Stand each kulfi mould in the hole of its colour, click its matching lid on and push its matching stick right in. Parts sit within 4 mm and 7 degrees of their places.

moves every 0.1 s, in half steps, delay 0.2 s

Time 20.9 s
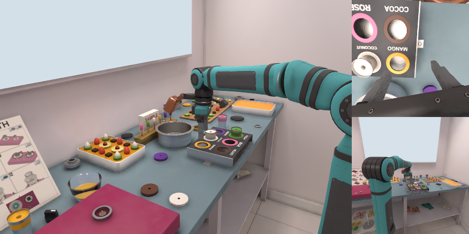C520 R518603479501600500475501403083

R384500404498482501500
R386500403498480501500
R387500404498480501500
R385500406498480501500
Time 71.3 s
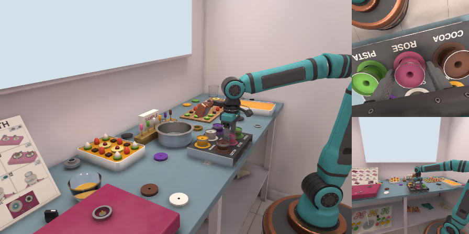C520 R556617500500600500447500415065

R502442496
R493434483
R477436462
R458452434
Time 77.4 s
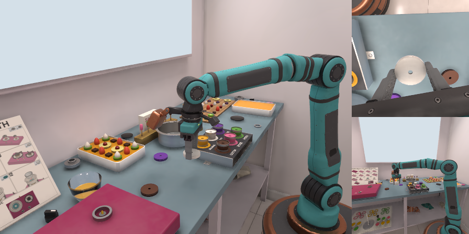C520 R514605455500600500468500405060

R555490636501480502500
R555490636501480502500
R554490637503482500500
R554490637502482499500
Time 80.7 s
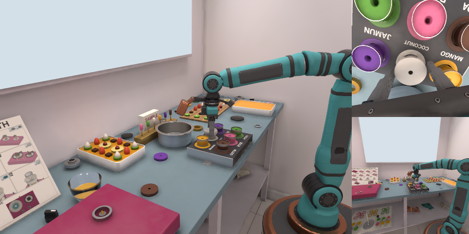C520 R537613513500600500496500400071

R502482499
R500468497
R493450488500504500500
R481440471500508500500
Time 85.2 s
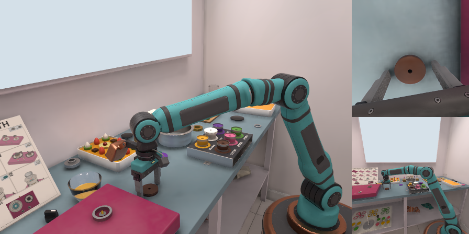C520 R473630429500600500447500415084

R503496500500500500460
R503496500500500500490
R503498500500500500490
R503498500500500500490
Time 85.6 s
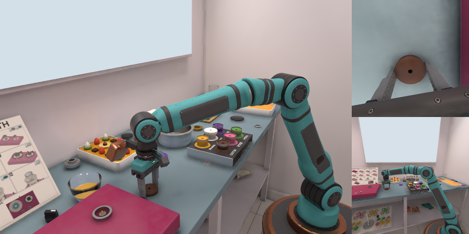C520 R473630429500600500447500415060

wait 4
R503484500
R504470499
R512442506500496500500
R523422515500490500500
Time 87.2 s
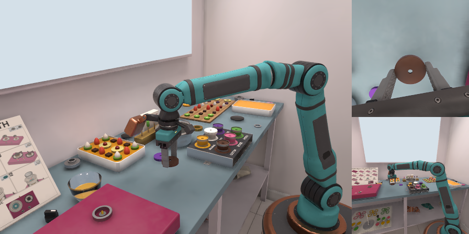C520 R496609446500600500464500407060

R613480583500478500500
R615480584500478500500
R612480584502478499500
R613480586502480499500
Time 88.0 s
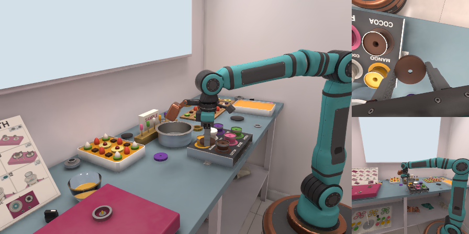C520 R532603473500600500486500401060

R567512550502486499500
R543520531502490499500
R521516515
R509510506
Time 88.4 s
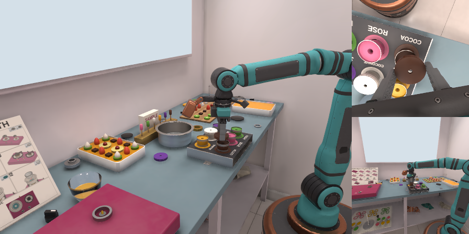C520 R545605482500600500495500400060

hold
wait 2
R503506500
R504514499
R504522499
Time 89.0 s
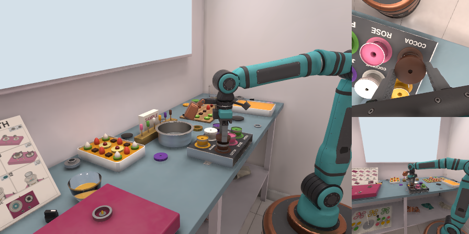C520 R545606482500600500496500400060

R504526499
R503530500
R503530500
R502528499
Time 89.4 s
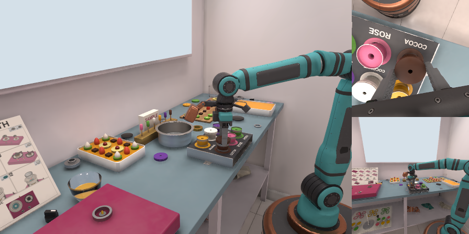C520 R546610482501600500496500400060

R503528500
R502530499
R503530500500500500500
hold
hold
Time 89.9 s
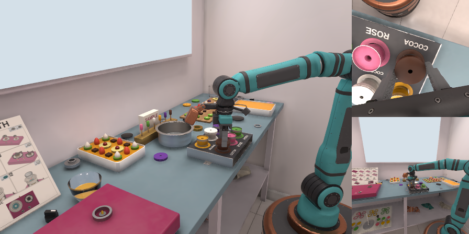C520 R546612482500600500496500400060

R502514499
R502502499500500500511
R502498499
R502496499500500500500
R504490499
hold
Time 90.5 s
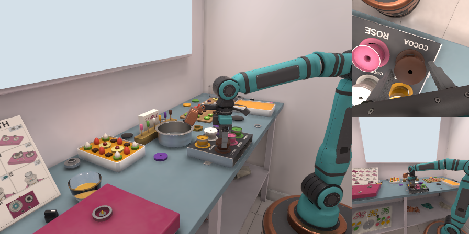C520 R545613482500600500496500400071

R503482500
R504468502
R511450514500502500500
R523438531500504500500
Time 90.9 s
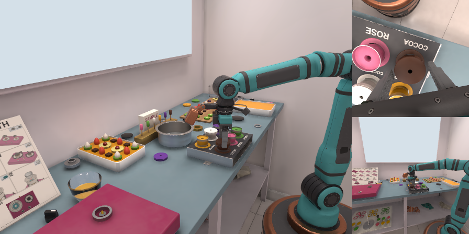C520 R545611482500600500496500400071

R542444564500506500500
R558460592500508500500
R572478614500508500500
R576492623501510502500
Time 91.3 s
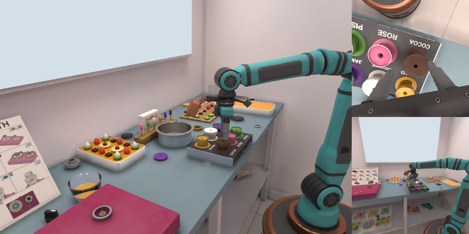C520 R549602488500600500494500400071

R579500628501510502500
R579502628503510500513
R581502629502508499500
R581502629502508499500
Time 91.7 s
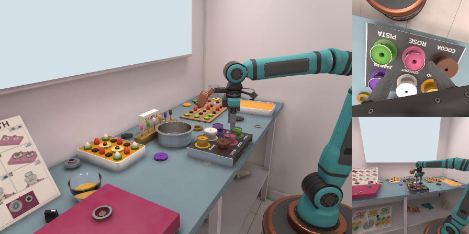C520 R561601508499600499488499401071

R581504629502508499500
R579504628502510499500
R579504628502510499500
R579502628503510500500
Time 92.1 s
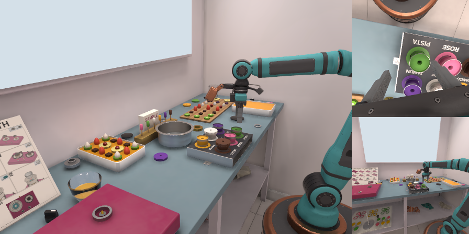C520 R576602531500600499483499401084

R581502629503510500500
R581502629504508499500
R581504629503508498500
R581504629503508498500
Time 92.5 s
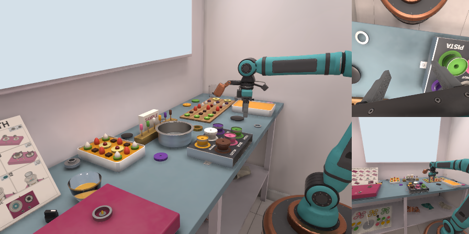C520 R589602552499600499477499403084

R581504629502510499500
R581504629502510499500
R581504629502510499500
R581504629502510499500
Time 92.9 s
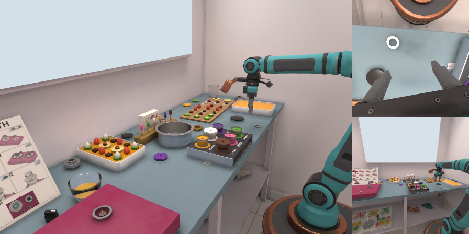C520 R600603570499600499473499404084

R581504629502510499500
R581504629503508498500
R579504631503508498500
R579502631503508498500
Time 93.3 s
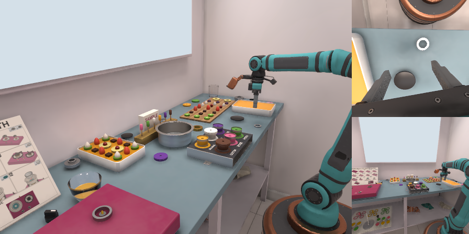C520 R614604593499600499467499406084

R579504631502510499500
R581504629502510499500
R581504629502510499500
R581504629502510499500
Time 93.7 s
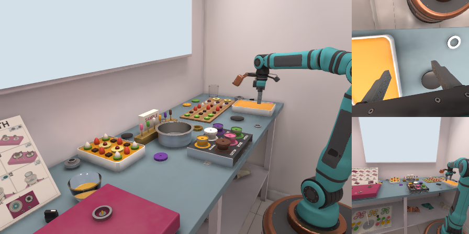C520 R625604611499600500463499407084

R579504631502510499500
R579504631500508497500
R579506631500508497500
R579508631502508499500
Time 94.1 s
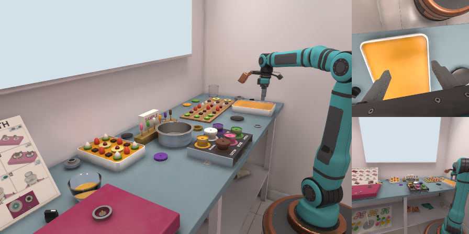C520 R640605634499600500457499410084

R578512629502510499500
R578520626502510499500
R576532623502510499500
R571548617502508499500
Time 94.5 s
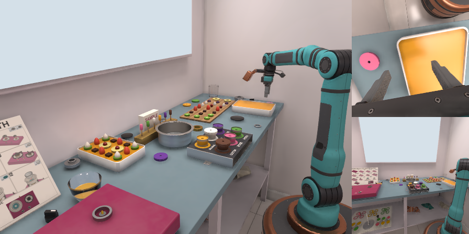C520 R653607655499600499453499412084

R561566599502508499500
R547578577502508499500
R530572547502506499500
R518558524
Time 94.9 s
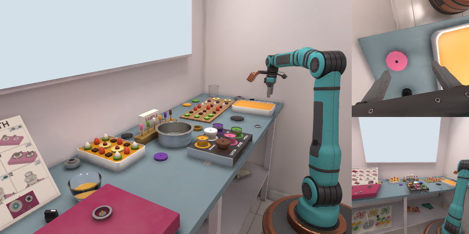C520 R663615671499600500449499414084

R506534508502502499500
hold
hold
hold
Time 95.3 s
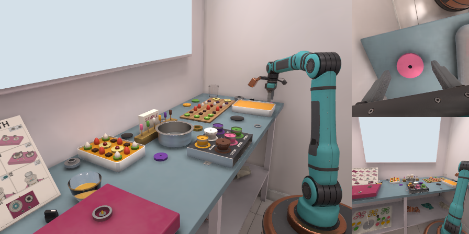C520 R666625675500600500447500415084

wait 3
R499498496
R498498494
hold
hold
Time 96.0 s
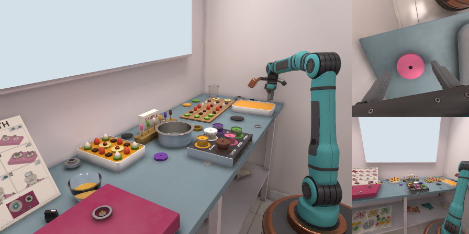C520 R665625675500600500447500415084

hold
R498500497
R495504494
R494514492
R495522494
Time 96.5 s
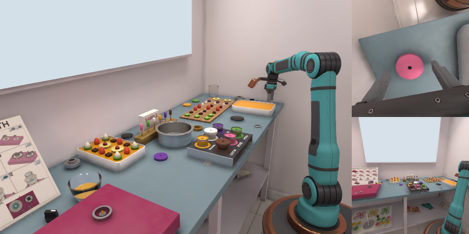C520 R665625675500600500447500415084

R496524495
R499518498
R500510497
hold
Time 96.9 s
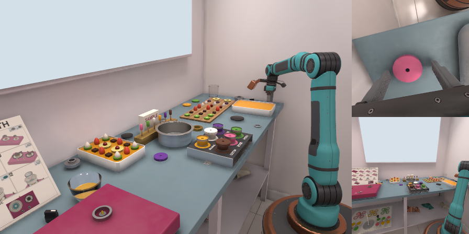C520 R664629674500600500447500415084

hold
R500498497500500500460
R500498497500500500460
R500498497500500500460
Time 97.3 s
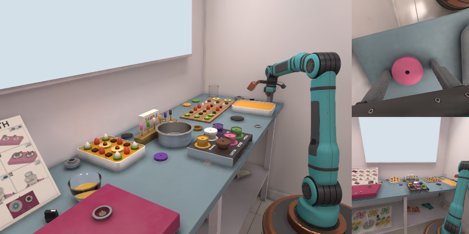C520 R664630674500600500447500415084

R499496498500500500460
R499496498500500500490
R499496498500500500490
R500498497500500500490
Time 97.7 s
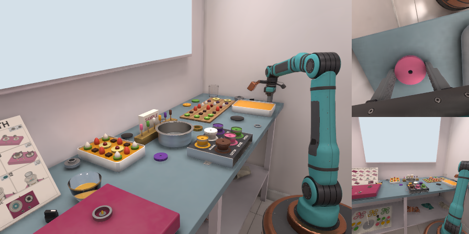C520 R664630674500600500447500415061

hold
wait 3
R500484497
R499466496
R493436488500498500500
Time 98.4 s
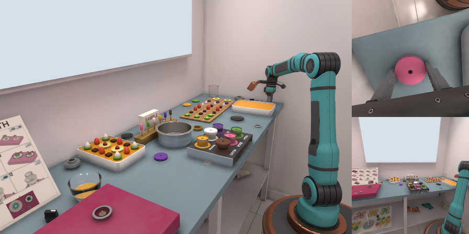C520 R664630674500600500447500415060

R485410473500494500500
R469400448500490500500
R455404422500488500500
R441422400500486500500
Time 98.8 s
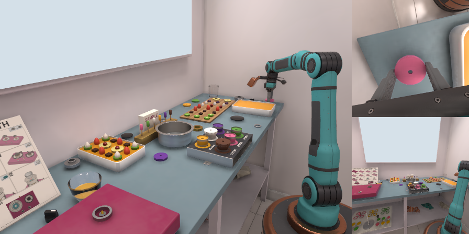C520 R661616670500600500450500413060

R432440384500486500500
R429458376500486500500
R426470373500486500500
R427480370498486501500
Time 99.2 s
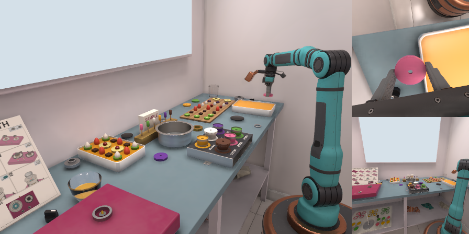C520 R652608654501600500456501410060

R425486369500486503500
R425490369500486503500
R423492368498486501500
R423494368498486501500
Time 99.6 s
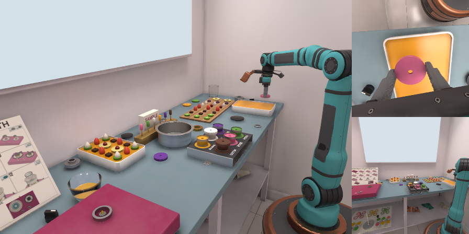C520 R639605634500600500463501407060

R424494370498488501500
R424494370501488502500
R424494370500488500500
R424494370498486501500
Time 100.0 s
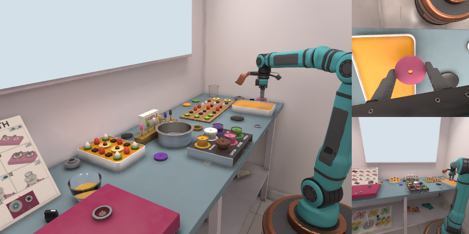C520 R627604613500600500470500404060

R424494370498486501500
R424494370498486501500
R424494370500486503500
R424496370500486503500
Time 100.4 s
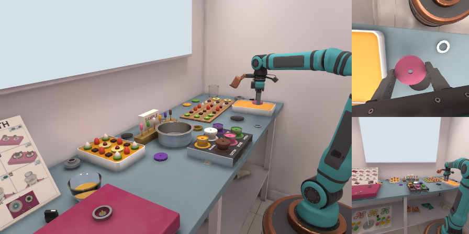C520 R614604593501600501478501402060

R424494370498486501500
R424496370498486501500
R422494371498486501500
R422494371498486501500
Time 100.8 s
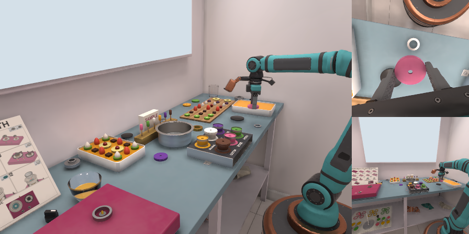C520 R600603569501600501487501401060

R424494370498486501500
R424494370498488501500
R424494370497488502500
R424494370497486502500
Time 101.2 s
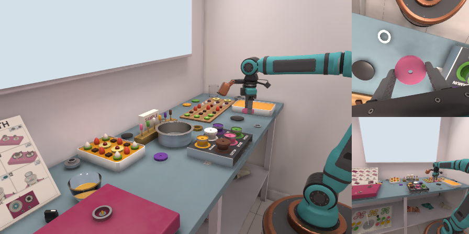C520 R587602549501600501494501400060

R424494370497486502500
R423494368498486501500
R423494368498486501500
R421494369498486501500
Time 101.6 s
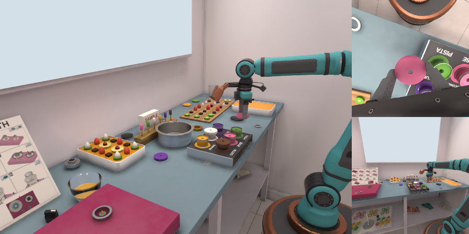C520 R574602529500600501502501400060

R422496371498488501500
R427504377498488501500
R435512389498488501500
R452522418
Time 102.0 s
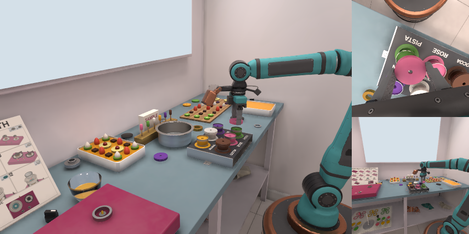C520 R563602511500600501509501400060

R469526448498494501500
R484520475
R494512489
hold
